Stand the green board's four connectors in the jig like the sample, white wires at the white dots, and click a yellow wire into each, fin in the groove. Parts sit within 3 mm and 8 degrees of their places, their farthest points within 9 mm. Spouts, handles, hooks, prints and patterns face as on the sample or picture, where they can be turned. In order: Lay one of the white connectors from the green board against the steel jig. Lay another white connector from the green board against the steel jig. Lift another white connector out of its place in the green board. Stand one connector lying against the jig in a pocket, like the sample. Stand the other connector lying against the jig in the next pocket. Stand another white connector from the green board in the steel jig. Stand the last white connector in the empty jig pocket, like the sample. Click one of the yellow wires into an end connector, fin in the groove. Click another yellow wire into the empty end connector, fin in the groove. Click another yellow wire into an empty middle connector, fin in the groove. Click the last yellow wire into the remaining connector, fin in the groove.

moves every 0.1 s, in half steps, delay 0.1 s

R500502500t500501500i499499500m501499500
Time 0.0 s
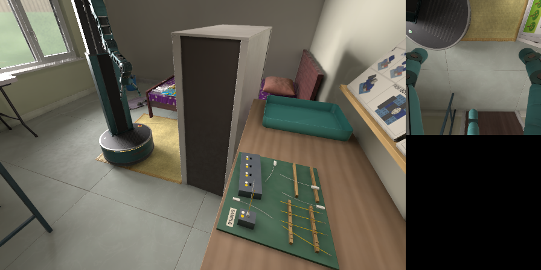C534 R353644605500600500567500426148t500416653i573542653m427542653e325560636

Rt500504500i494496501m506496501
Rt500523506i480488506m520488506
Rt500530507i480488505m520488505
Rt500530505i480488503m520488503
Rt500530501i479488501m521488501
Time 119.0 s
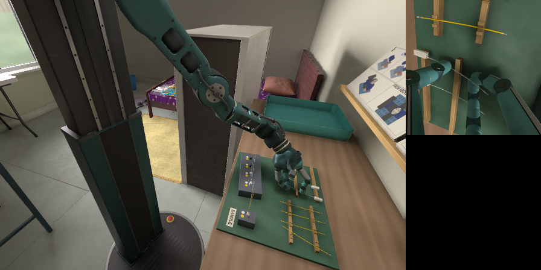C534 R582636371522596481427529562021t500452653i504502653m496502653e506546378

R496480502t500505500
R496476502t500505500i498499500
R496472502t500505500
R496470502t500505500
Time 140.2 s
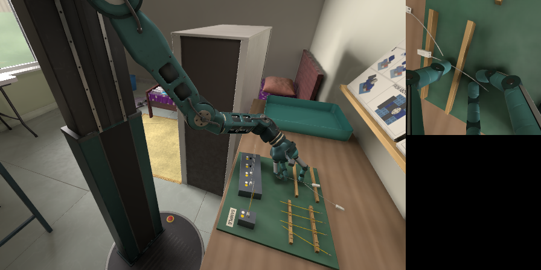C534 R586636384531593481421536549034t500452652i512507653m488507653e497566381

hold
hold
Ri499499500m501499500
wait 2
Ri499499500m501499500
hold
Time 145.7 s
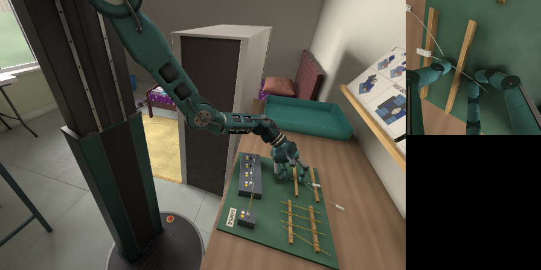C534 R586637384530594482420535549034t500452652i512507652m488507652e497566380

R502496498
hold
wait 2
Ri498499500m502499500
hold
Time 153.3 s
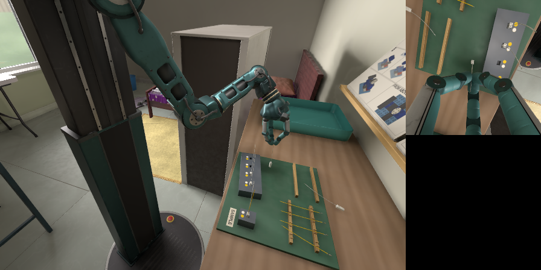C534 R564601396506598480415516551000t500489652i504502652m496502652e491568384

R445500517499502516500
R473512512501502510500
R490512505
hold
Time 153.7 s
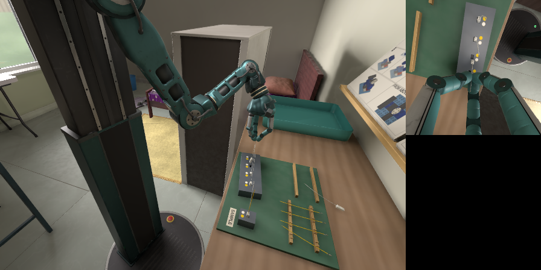C534 R552601400494598480415505552000t500489652i504502652m496502652e488569385

hold
hold
R500500502492500498500
R500500504484498497500
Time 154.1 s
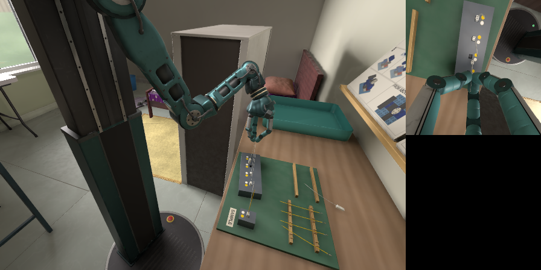C534 R551602400494598481415505552000t500489652i504502652m496502652e488569385

R498502506480498495500
R498502506482500495500
R500500502488500497500
Rt500506497
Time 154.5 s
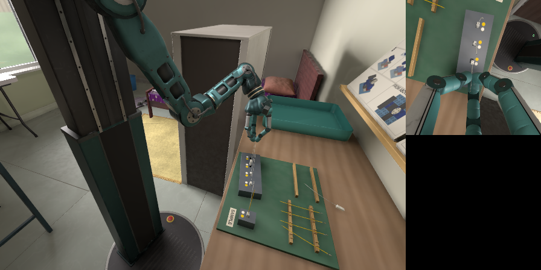C534 R551602400496595469414513550000t500489652i504502652m496502652e488568388

hold
hold
hold
hold
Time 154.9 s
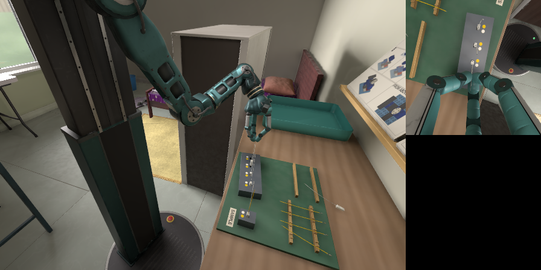C534 R551602400497594466415515550000t500489652i504502652m496502652e488568389

R498502500
hold
hold
R500500500
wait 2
R500504500
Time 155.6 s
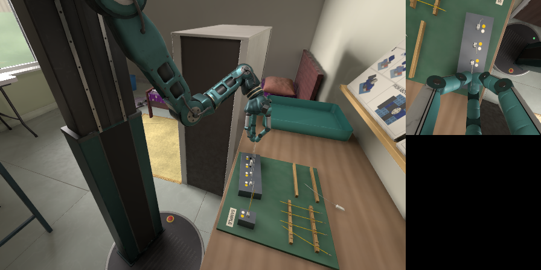C534 R551602400497594466415515550000t500489652i504502652m496502652e488568389

R502506500
R500510500
R500510500
hold
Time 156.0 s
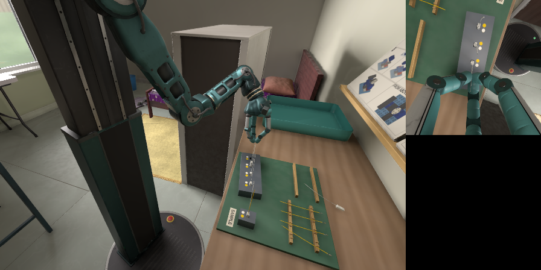C534 R551604400497594466415515550000t500489652i504502652m496502652e488568389

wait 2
R500502500
R500504500
R500506500
R500508500
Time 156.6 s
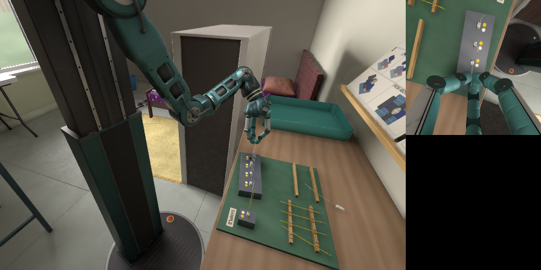C534 R551605400497594466415515550000t500489652i504502652m496502652e487568389

R500508500
R500508500
R500506500
hold
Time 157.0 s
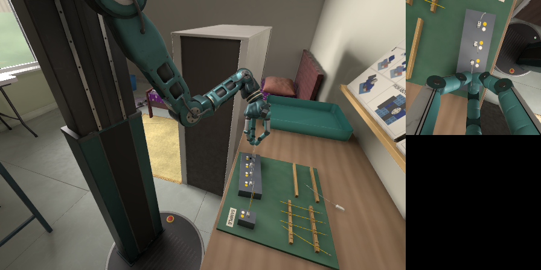C534 R551606400497594466415515550000t500489652i504502652m496502652e487568388

hold
Rt500497499i502501500m498501500
R500502500
Rt500497500i502501500m498501500
R500500500t500496500i502501500m498501500
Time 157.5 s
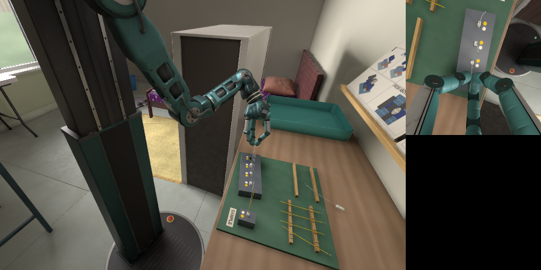C534 R551607400497594466415515550000t500488652i504503652m496502651e487568388

Ri502501500m498501500
Rt500496500i502501500m498501500
Rt500496500i502501500m498501500
Rt500496500i502501500m498501500
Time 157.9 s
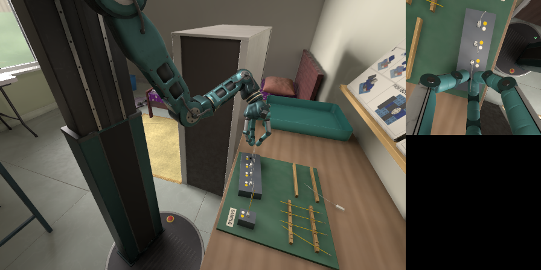C534 R551607400497594466415515550007t500483652i508505653m493504652e487568388

Rt500496500i502501500m497501500
Rt500496500i502501500m497502500
Rt500495500i502501500m497502501
Rt500495501i502501500
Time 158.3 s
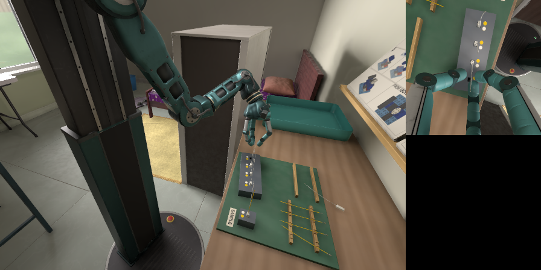C534 R551607400497594466415515550013t500478652i510506653m490506652e487568388

R500496502t500479501
R501468510t500479501
R505444518t500481500
R528452502502504496500
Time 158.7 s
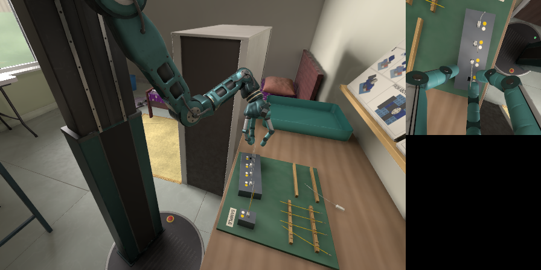C534 R551604401497594466415515550028t500460653i512507653m488507653e488568389

R553476477503508490500
R572502456507512488500
R583520443507512486500
R587528439507512484500
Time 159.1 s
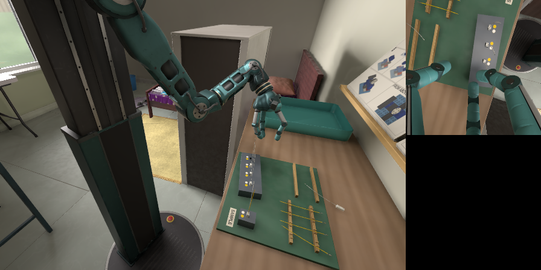C534 R561598398501595469418519555034t500452653i512507653m488507653e494565390

R587530441507512484500
R585530441507512484500
R585530441507514484500
R585530441507514484500
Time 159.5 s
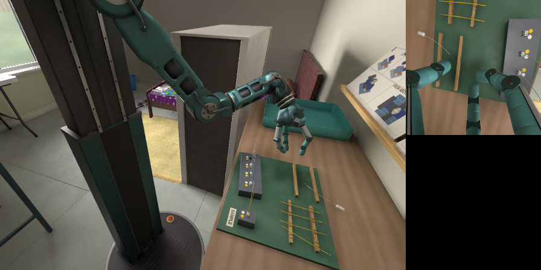C534 R580604385509596473426524563034t500452653i512507653m488507653e502561385

R581528441507512484500
R569524450507510486500
R554518463505508488500
R529510480
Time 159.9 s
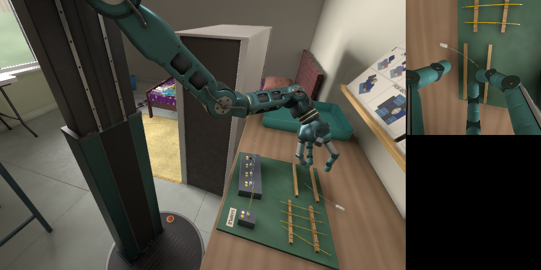C534 R596610374515596477435528570034t500452653i512507653m488507653e513554380

hold
R500500500500500498500
hold
R500502500
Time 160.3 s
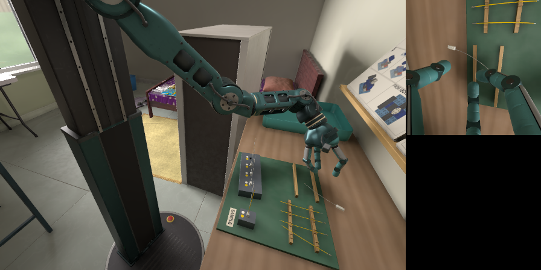C534 R602612370519596478438529573034t500452653i512507653m488507653e516552380

R500512500e500510500
R500526500e500528500
R498540500e500542500
R500548500e500542500
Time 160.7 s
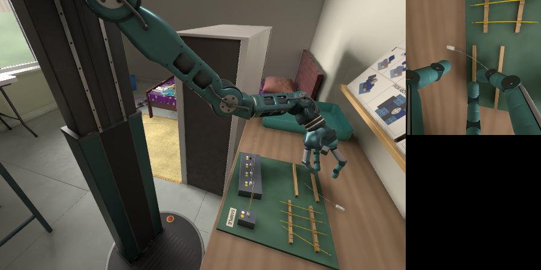C534 R602615370519596478438529573034t500452653i512507653m488507653e516554380

R500550500e502540500
R500544500e500540500
R500530500e498542500
R500512500e498528500
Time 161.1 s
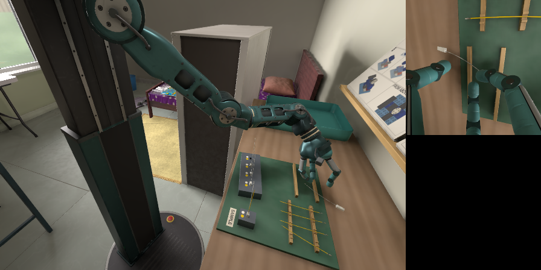C534 R601625370519596478438529573034t500452653i512507653m488507653e516564380

hold
hold
hold
hold
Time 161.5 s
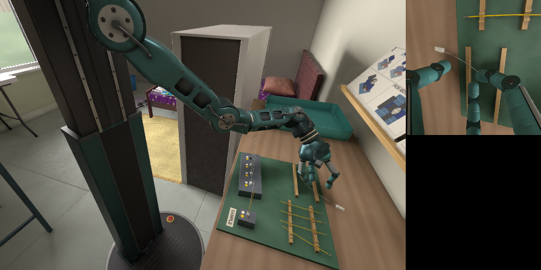C534 R601626370519596478438529573034t500452653i512507653m488507653e516567380

R504520496500498500500
R506538492500496500500
R506540492
R504532496
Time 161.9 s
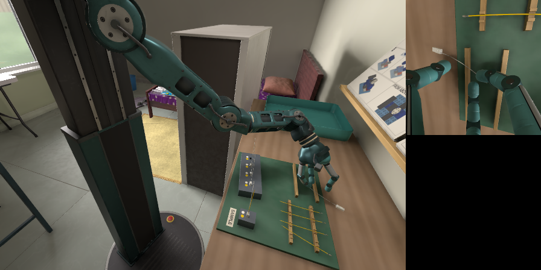C534 R602631369519596478437529572034t500452653i512507653m488507653e517566379

R502522498
R500516500
R500508500
hold
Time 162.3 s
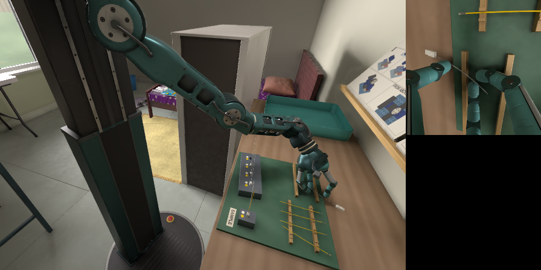C534 R603636369520596478437529571034t500452653i512507653m488507653e520563379

hold
Ri495497500m504497500
hold
hold
hold
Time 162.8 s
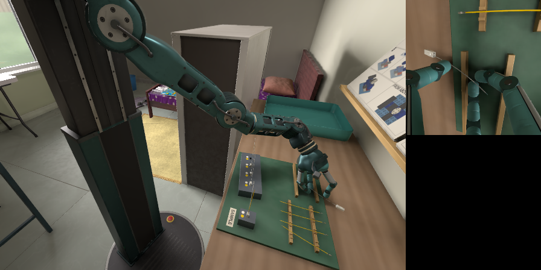C534 R603636369520596478437529571030t500452653i509505653m491505653e520563380

hold
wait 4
R500490502
R502480502498500500500
R508470498498500498500
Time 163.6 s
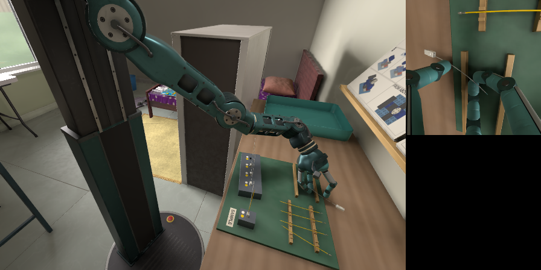C534 R603636369520596478437529572027t500452653i507504653m492505653e519563379

R514460493496500496500
R517454489496500496500
R523454487496500496500
R529456484496500496500
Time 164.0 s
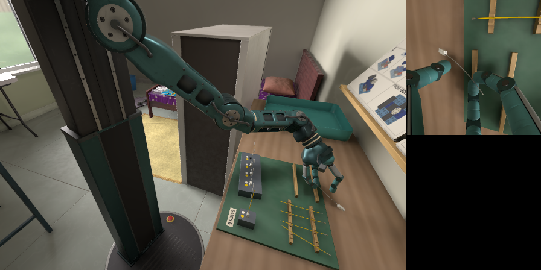C534 R605628368522595476437532571027t500452653i507504653m492504653e519564379

R533458484494500496500
R533466482494500496500
R531472482496500496500
R525480486498500496500
